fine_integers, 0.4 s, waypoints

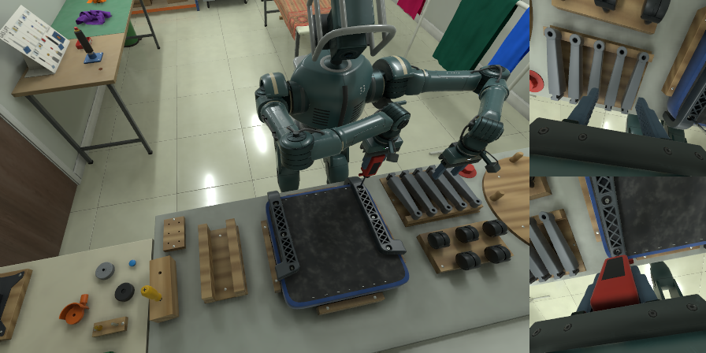R 292 79 254, 1 0 -100, 2 -100 0, 42. L 364 326 222, 0 0 -100, 1 -100 0, 60. Base. Camera 766 -364 968, -57 8 -82, 19 98 -3
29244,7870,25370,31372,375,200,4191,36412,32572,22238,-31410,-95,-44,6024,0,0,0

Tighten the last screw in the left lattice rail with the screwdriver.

29260,7858,26273,31339,1714,188,3192,36485,32595,22195,-31413,-95,-28,6023,1,4,0
